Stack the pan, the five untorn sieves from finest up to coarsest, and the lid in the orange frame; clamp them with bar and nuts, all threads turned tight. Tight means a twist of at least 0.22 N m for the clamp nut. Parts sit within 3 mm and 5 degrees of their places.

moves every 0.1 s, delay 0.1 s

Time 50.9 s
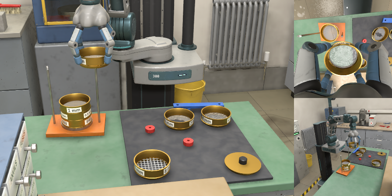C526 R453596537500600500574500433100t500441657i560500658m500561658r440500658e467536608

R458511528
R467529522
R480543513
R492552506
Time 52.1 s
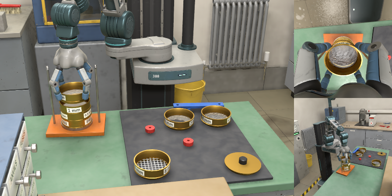C526 R434635550500600500574500433100t500441657i560500658m500561658r440500658e458539610

hold
R500500500
hold
R500502500
R500504499
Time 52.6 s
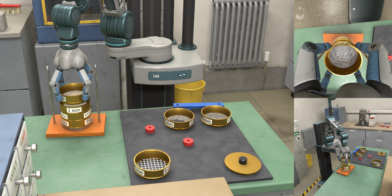C526 R434635550500600500574500433100t500441657i560500658m500561658r440500658e458539610

R500505499
R500505500
R501505501
R501504500
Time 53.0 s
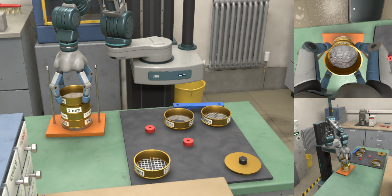C526 R434637550500600500574500433100t500441657i560500658m500561658r440500658e458539609

R500502500
hold
R500501500
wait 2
Rt500507500i487500499m499487499r512500499
R500500500t500501500i501500500m500501500r501500500
Rt500498500i502500500m500502500r498500500
R500498500t500496500i504500500m500504500r496500500e498502503
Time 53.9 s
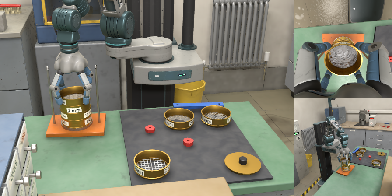C526 R434639550500600500574500433103t500440657i561500657m500562657r439500658e458539609

R500489500t500489500i510500500m500509500r490500500
R500479500t500482500i517500500m500516500r484500500
R500467499t500487500i512500500m500511500r487500500
R500458500t500494500r493500500
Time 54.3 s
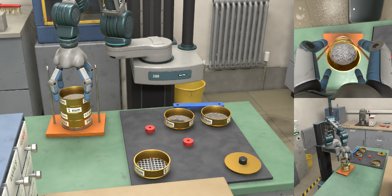C526 R434631549500600500574500433133t500423657i576500658m500576658r425500658e459539612

R501451500
R506449500
R521457500
R537470502
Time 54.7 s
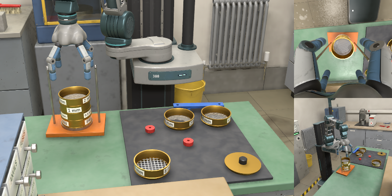C526 R436613550500600499574500433135t500423657i577500658m500576658r423500658e461537616

R549489502
R554504502
R554513502
R553516502501499499500
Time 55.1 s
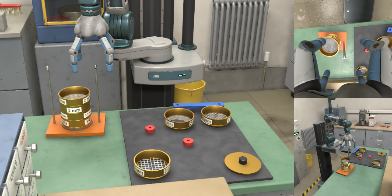C526 R456609551499600500574500432135t500423657i577500658m500576658r423500658e468534621

R553516502
R553516502500499499500
R554516503
R554516503500499499500
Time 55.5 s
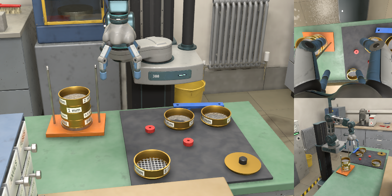C526 R481617552499600500574500433135t500423657i577500658m500576658r423500658e473534621

R553517502500498499500
R553517502
R553516502
R553516503
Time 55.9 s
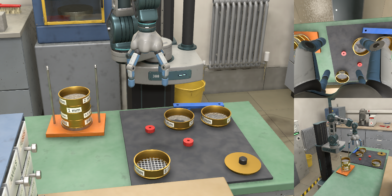C526 R503624552500600500575500434135t500423657i577500658m500576658r423500658e477534615

R553516503500499500500
R553516503
R554516502500499499500e522505476
R553516502
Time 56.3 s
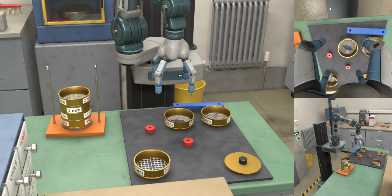C526 R525631553499600500576501435135t500423657i577500658m500576658r423500658e486535606

R552517503500499499500
R553517502
R553519502500498499500
R548520503
